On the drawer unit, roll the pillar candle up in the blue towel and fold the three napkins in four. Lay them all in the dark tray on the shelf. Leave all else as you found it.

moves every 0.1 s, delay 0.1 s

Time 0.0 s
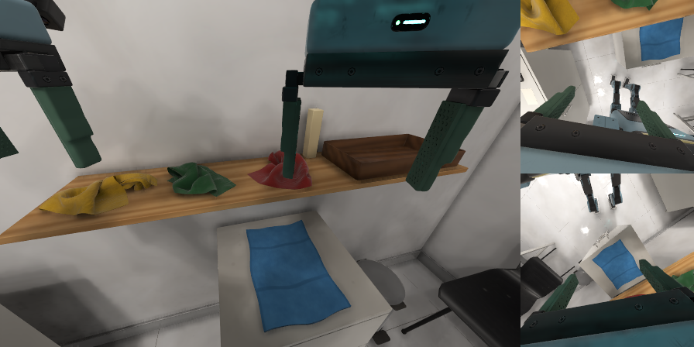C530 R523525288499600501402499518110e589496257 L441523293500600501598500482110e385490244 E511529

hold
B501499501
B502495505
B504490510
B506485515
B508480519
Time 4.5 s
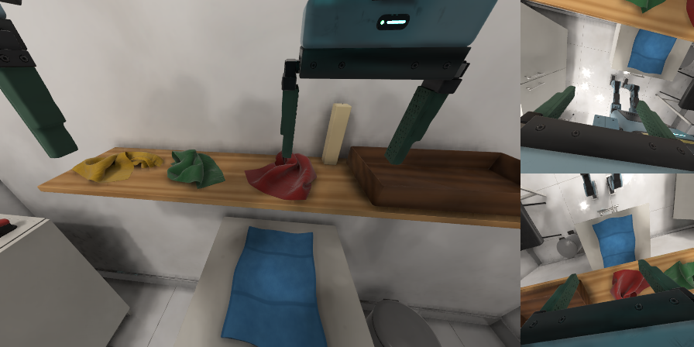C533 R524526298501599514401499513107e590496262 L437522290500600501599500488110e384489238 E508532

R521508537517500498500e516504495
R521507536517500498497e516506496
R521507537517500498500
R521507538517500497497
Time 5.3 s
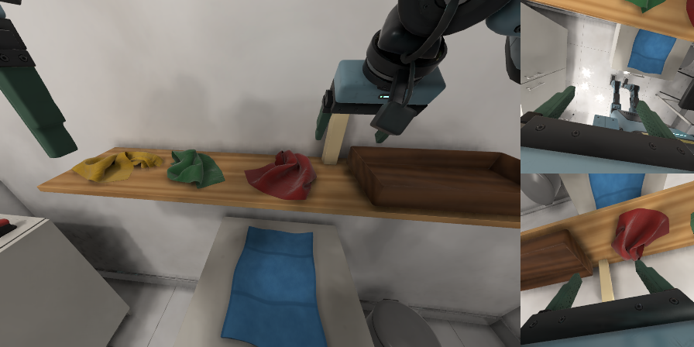C533 R542532330507580559401500513096e603504261 L437522290500600501599500488110e384489238 E508532

R521506536517500498500
R521505536517500498497
R521505536516500498500
R519504533515500498500
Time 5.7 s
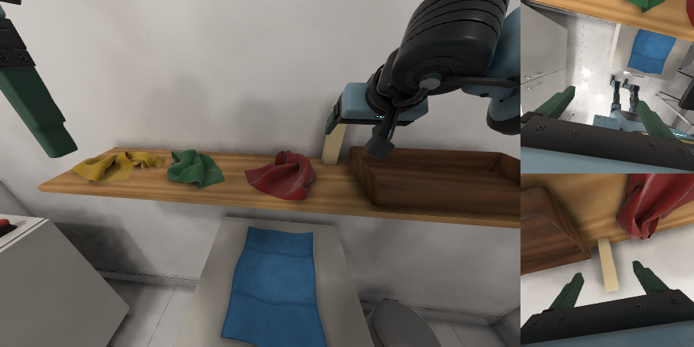C533 R551535346510563577401500513088e609511262 L437522290500600501599500488110e384489238 E508532

R512503520510500498500
hold
R499499500501500500500
hold
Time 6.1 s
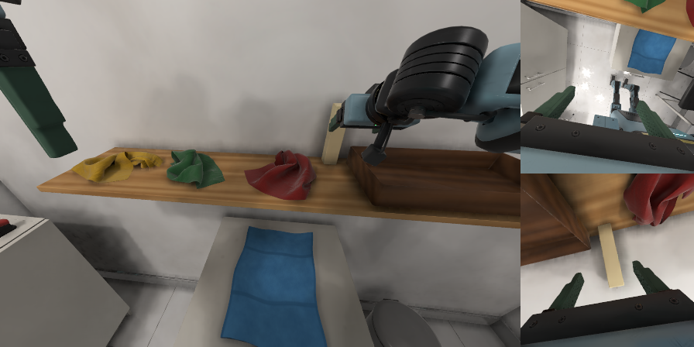C533 R556536353511553584401500513088e612515262 L437522290500600501599500488110e384489238 E508532

R500500500
hold
hold
R500500500
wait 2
E496508
E486529
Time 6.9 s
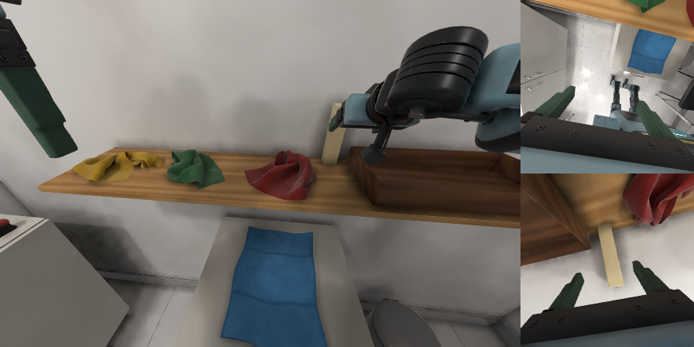C533 R555536353511553584401500512088e612515262 L437522289500600501599500488110e384489237 E508532

E475553
E469565
E475555
hold
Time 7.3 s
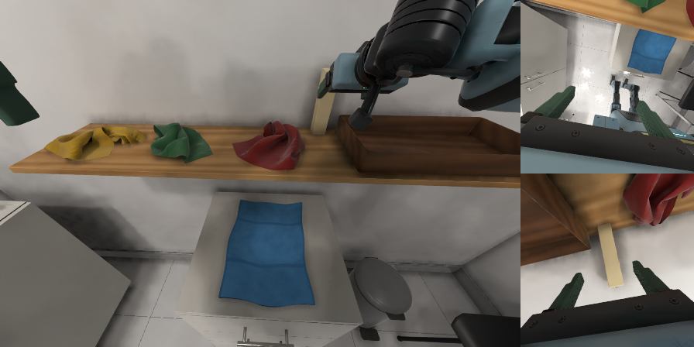C543 R545532358504553585400500504088e609511273 L432518285500600501600500496110e383485229 E503542

hold
hold
hold
hold
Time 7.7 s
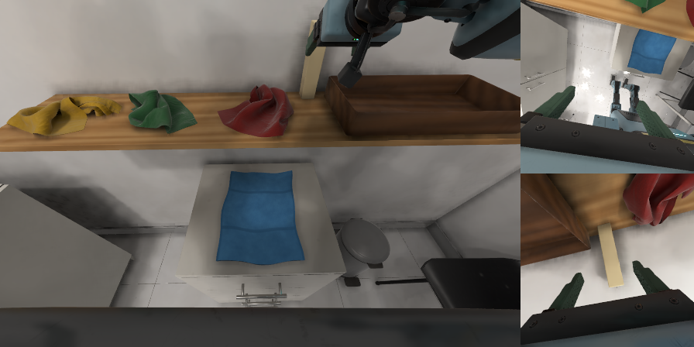C549 R538529361499553585400500499088e606509279 L429515283500600501600500501110e383482224 E500549

hold
R500501503500500500496
R498508514
R496516525500500500495
R495520531
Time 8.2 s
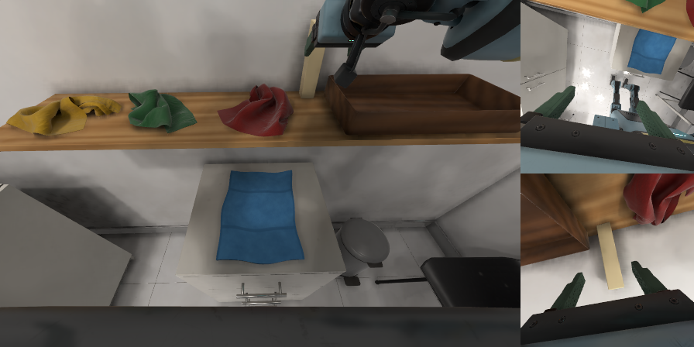C549 R537532367499553585400500499079e604511282 L429515283500600501600500501110e383482224 E500549

R495518531e485508513
R497515526
R498512520
R500511517
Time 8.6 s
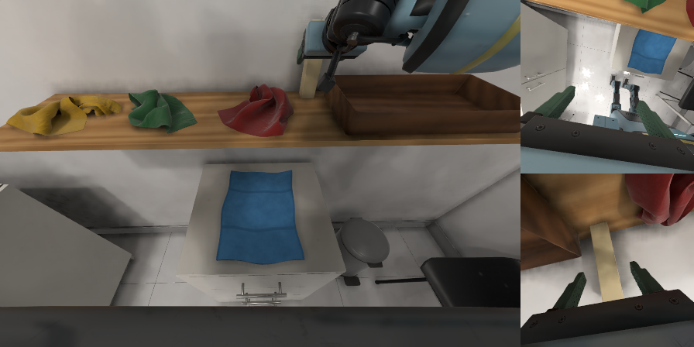C549 R536539378499553585400501499079e598515287 L429515283500600501600500501110e383482224 E500549

R500510517
R500510517
R500510516
R500506510
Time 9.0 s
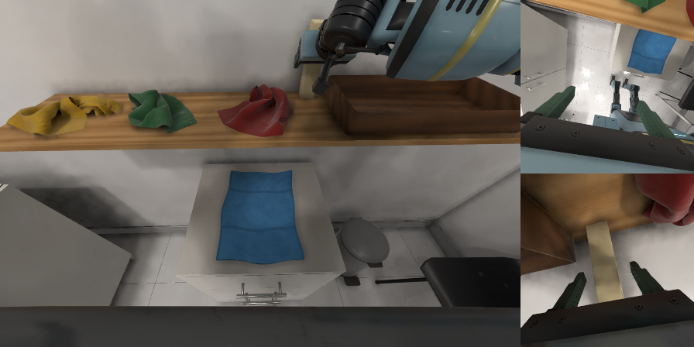C549 R535544385499553585400501499079e596517289 L429515283500600501600500501110e383482224 E500549

R500502503
hold
hold
hold
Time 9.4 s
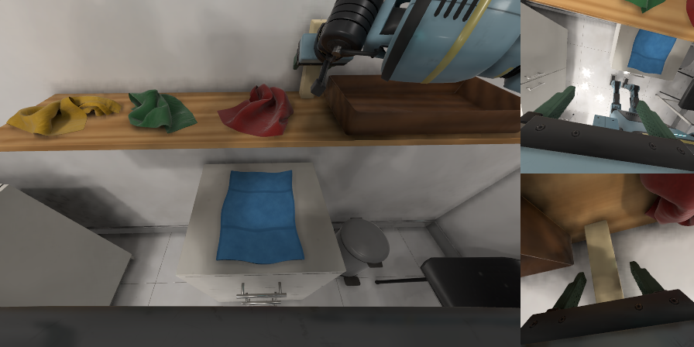C549 R535545386499553585400501499079e594518290 L429515283500600501600500501110e383482224 E500549

hold
hold
R499499500
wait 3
R500500500500500501494
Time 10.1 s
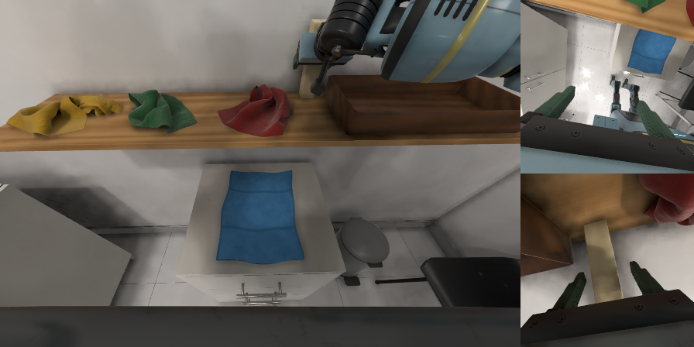C549 R535544386499553585400501499079e594518290 L429515283500600501600500501110e383482224 E500549

hold
R500500499500500500494
hold
R501500500500500500494
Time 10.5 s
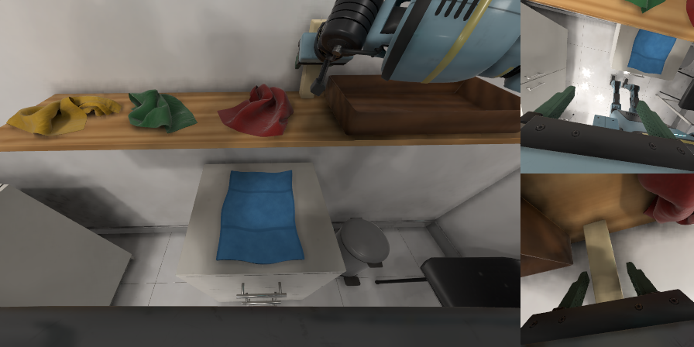C549 R535544386499553585400500499067e594518290 L429515283500600501600500501110e383482224 E500549

hold
R500501500500500500494
hold
R500500500500500500494
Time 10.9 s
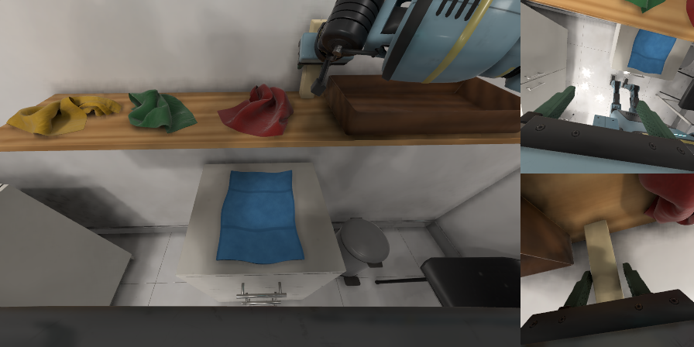C549 R535544386499553585400500499055e595518290 L429515283500600501600500501110e383482224 E500549

hold
R500500500500500500494
hold
R500500500500500500494
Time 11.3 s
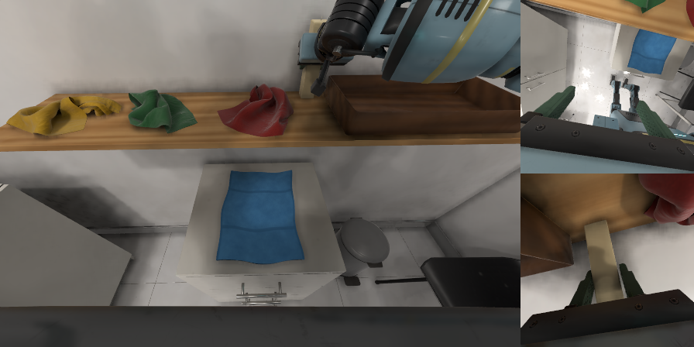C549 R535544386499553585400500499043e595518290 L429515283500600501600500501110e383482224 E500549

hold
R500500500500500500494
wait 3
R500494498
R500489496
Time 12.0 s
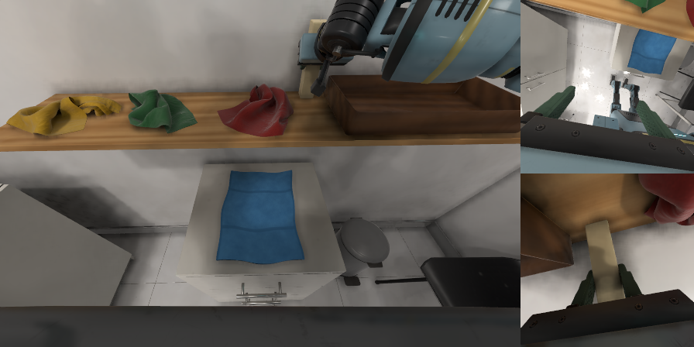C549 R535544386499553585400500499040e595518290 L429515283500600501600500501110e383482224 E500549

R500484495
R500485492
R501485479
R502486465
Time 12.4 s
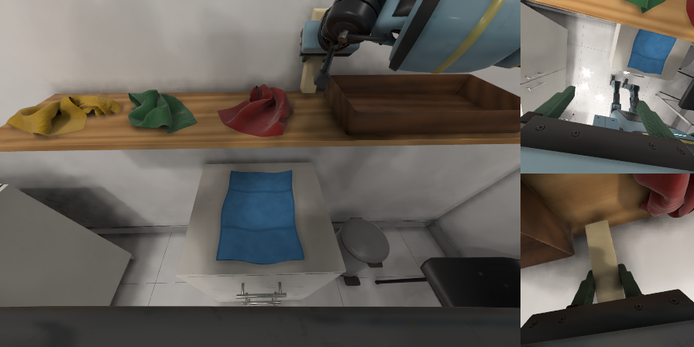C549 R535539383499553585400500499040e595516289 L429515283500600501600500501110e383482224 E500549

R502486457
R502487456e518487483
R502487456e515486483
R502489458499501500500e514488484
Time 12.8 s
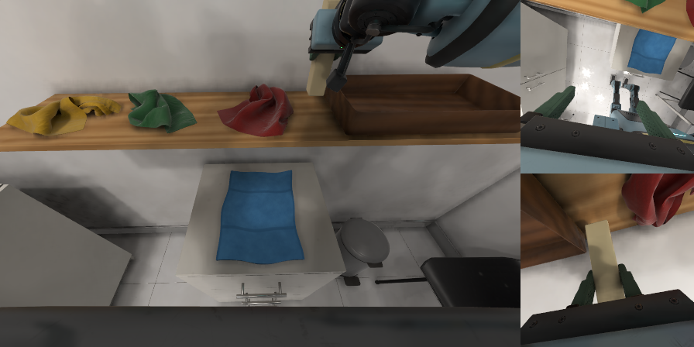C549 R536532363499553585400500499040e605509281 L429515283500600501600500501110e383482224 E500549

R502495462496504503500
R501502466493508507500
R500505468491509509500
R500506469490509509500
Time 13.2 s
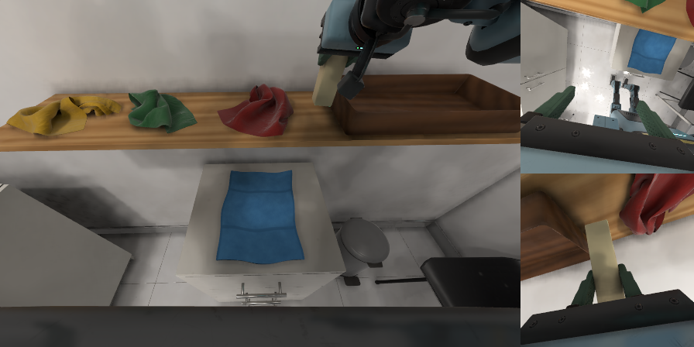C549 R537532349501559581400493507040e608507277 L429515283500600501600500501110e383482224 E500549

R500505468490510509500
R500505468490510510500
R499505468491510510500e502494494
R499506468491510509500
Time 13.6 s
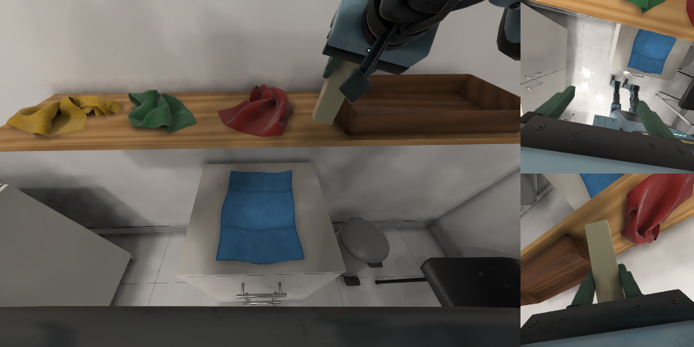C549 R537534334502571570405479524040e609505275 L429515283500600501600500501110e383482224 E500549

R500506468490509509500
R500505468490509509500
R500505468491510509500
R498506470491510509500
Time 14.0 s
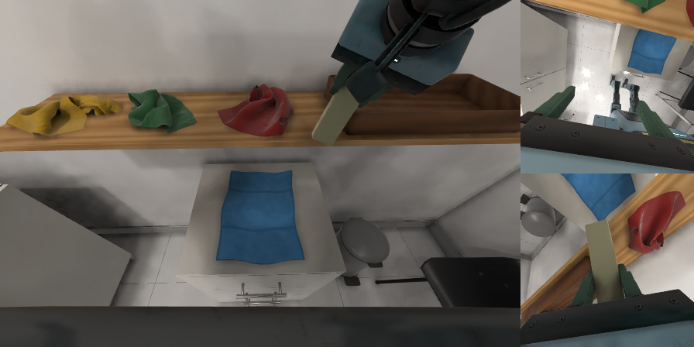C549 R537536321502580560412473539040e610504273 L429515283500600501600500501110e383482224 E500549

R494514479490509509500
R490522489490509509500e498504505
R488526493491509509500
R488526493491509509500
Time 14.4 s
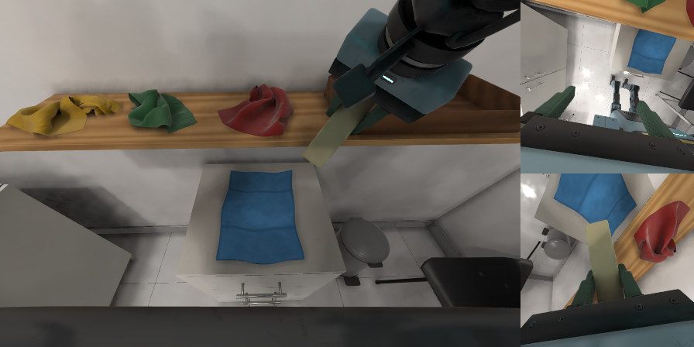C549 R533545313497588547424468557040e610506275 L429515283500600501600500501110e383482224 E500549

R488526493491509509500
R489525493491509509500
R489525493491509509500
R488525493491509509500
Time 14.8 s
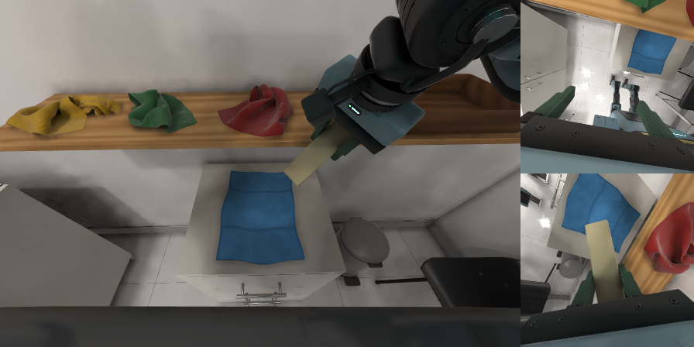C549 R528557310490593535437467571040e609512279 L429515283500600501600500501110e383482224 E500549

R488525493491509509500
R488525493491509509500
R488524493491509510500e501514505
R488524493491509510500e501513504
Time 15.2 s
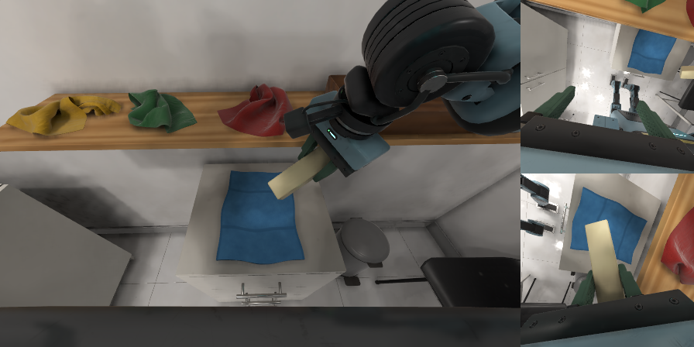C549 R523568307481595523452470583040e609518282 L429515283500600501600500501110e383482224 E500549

R488524493491509509500
R487526494491509509500
R485531497492508509500
R485537501492508508500
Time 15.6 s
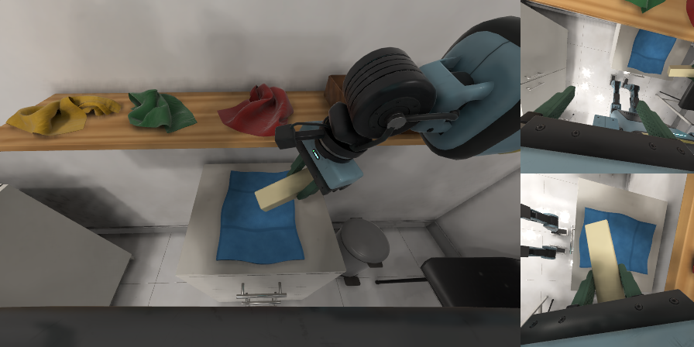C549 R517580305471595514468477592040e609527285 L429515282500600501600500501110e383482224 E500549

R484539502492508508500
R483539502492508508500e495526508
R483539502493508508500e494526507
R483539502493508508500e494528506
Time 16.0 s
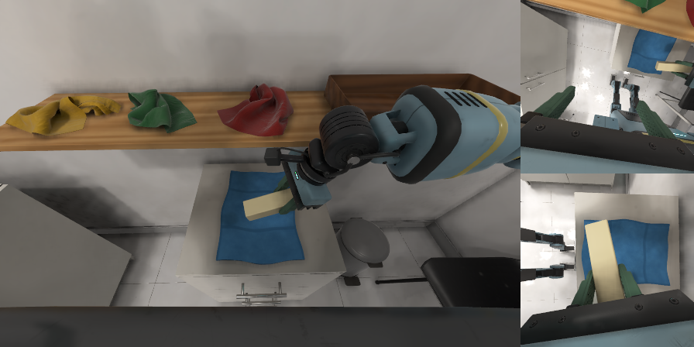C549 R511595305462592507480484597040e607535288 L429515282500600501600500501110e383482224 E500549

R484539502492508508500e495530504
R484539503492508508500e494532503
R483539503492508508500e493531502
R484537503493508508500e493529501
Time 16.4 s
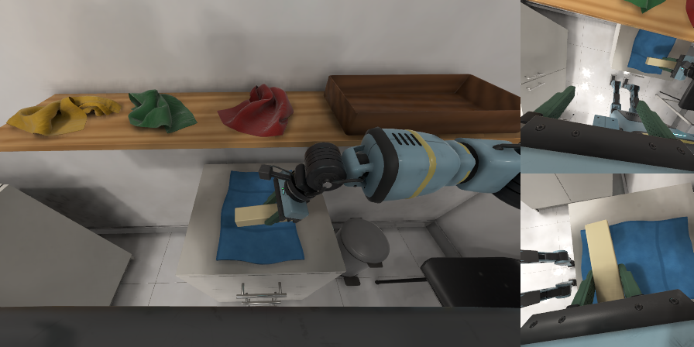C549 R504613307452588501493495600040e604549290 L429515283500600501600500501110e383482224 E500549

R490522502496505505500
hold
hold
hold
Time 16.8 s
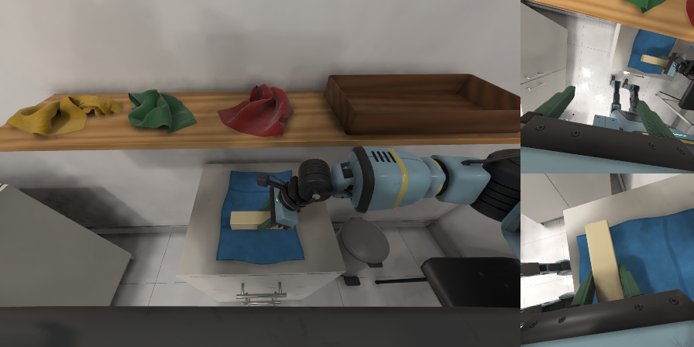C549 R500622307447585500499500600040e602557290 L429515283500600501600500501110e383482224 E500549

hold
Re503514496
R500499500e503526493
Re503531491
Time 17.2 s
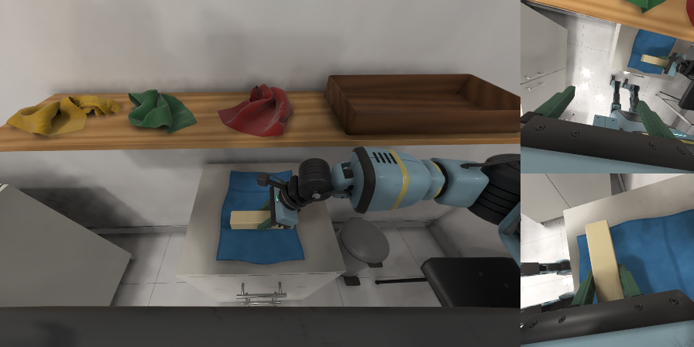C549 R500621307448585500499500600040e603562289 L429515283500600501600500501110e383482224 E500549

R500499500500500501500e501530490
R500499500e499530489
Re497530489
Re495530489
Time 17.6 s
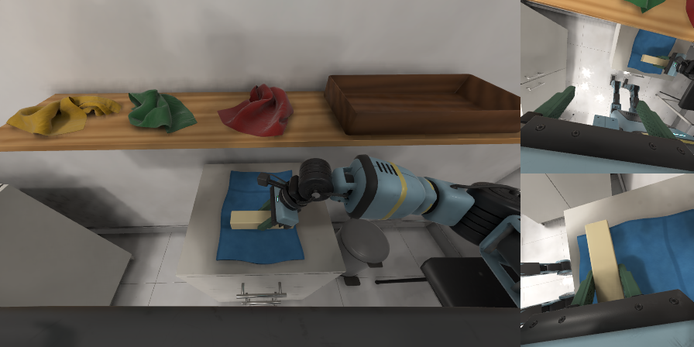C549 R500621307447585499499500600040e603576284 L429515283500600501600500501110e383482224 E500549

Re494530488
Re492529488
R499499500e490529487
Re488529487
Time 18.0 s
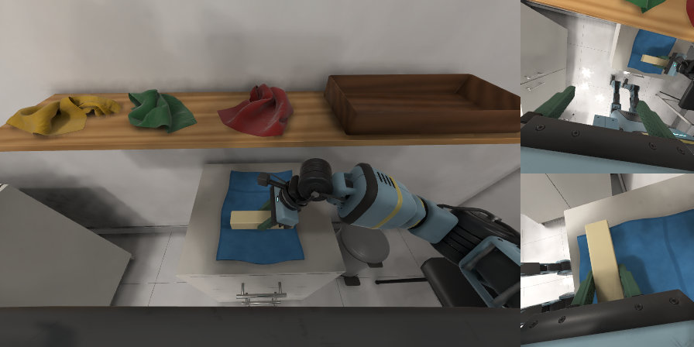C549 R500621307447585499499500600040e601585280 L429515283500600501600500501110e383482224 E500549

Re488525487
R500500500
hold
hold
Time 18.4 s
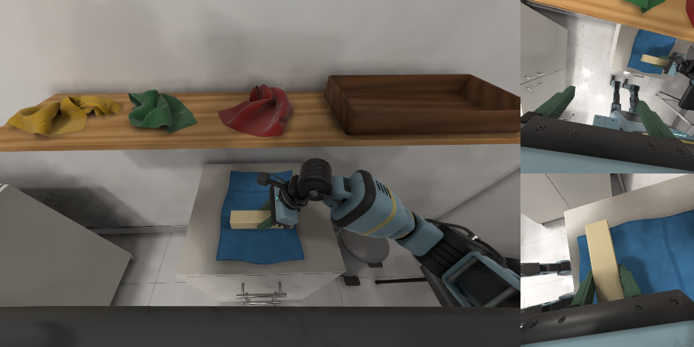C549 R500621307447585499499500600040e596595276 L429515283500600501600500501110e383482224 E500549

hold
R500507511
R499514522
R497516527
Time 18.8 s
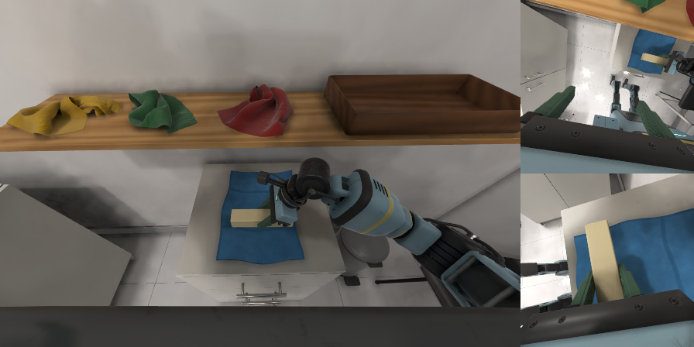C549 R500624311447585499499500600040e596595276 L429515283500600501600500501110e383482224 E500549

R497516527
R498516527
R498515527
R499511526
